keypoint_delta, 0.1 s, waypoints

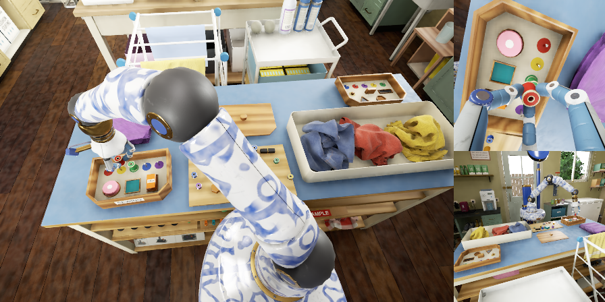R -344 618 364, -14 99 6, 4 -6 100, 19, tips 0 -17 146, 16 9 146, -15 8 146. Base. Camera 737, 0 84 54, 100 0 0

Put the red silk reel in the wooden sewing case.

R442514503498500515496501486t500508496i490494495m510494494 B500500499
